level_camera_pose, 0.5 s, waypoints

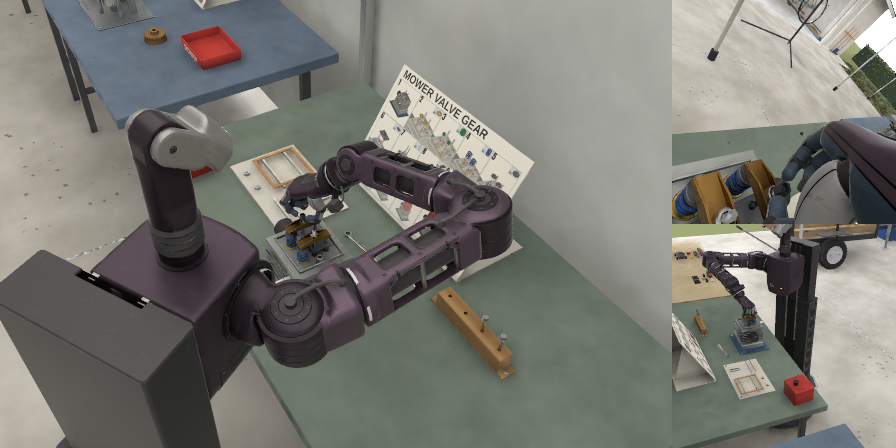R -57 893 920, -6 100 2, -91 -6 42, 8, tips 15 24 90, 15 53 91, 6 37 58, -9 35 50, -18 34 46. Base. Camera 1080, 1 70 71, 100 -1 0
R486723480494600502409494542008t500500500i500500500m500500500r500500500l500500500 B500500500

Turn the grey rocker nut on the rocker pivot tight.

R486723480500600500409500542009m500500503r500499505l500499502
